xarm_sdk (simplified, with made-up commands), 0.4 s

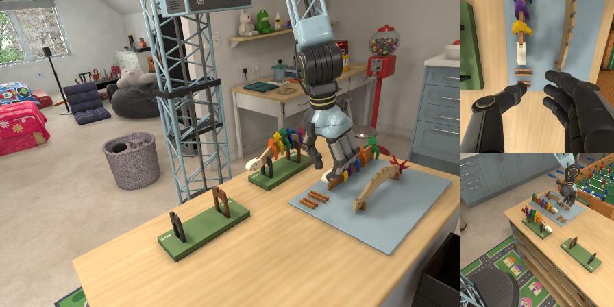R 832 -171 141, 6 13 -99, 100 -3 6, 33, tips 0 -33 176, 30 23 178, 0 23 178, -30 23 178. Camera 1201 -792 542, -71 55 -44, 65 75 -10
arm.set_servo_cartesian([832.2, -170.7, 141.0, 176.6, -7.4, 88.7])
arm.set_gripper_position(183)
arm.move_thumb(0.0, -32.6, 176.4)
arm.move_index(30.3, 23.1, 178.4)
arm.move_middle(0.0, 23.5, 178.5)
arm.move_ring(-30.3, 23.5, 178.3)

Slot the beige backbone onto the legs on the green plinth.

arm.set_servo_cartesian([877.1, -80.2, 138.9, 176.1, -8.6, 88.7])
arm.set_gripper_position(138)
arm.move_thumb(0.0, -24.7, 176.1)
arm.move_index(30.3, 21.9, 178.4)
arm.move_middle(0.0, 22.2, 178.5)
arm.move_ring(-30.3, 22.2, 178.3)
